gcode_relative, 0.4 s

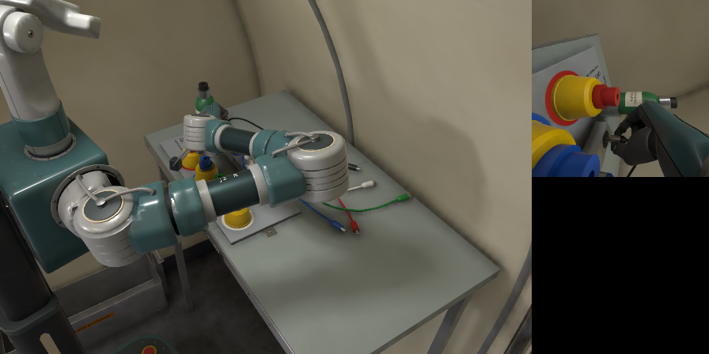R 484 100 62, 71 -1 -71, 15 98 14, 0, tips 15 37 125, 17 60 127, 6 45 63, -10 43 57, -20 38 54. Base. Camera -93 -688 794, 50 55 -67, 74 -67 0

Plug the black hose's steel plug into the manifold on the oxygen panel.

G91 G1 X0.0 Y0.0 Z1.0 A0.0 B0.0 C0.0 S0.0
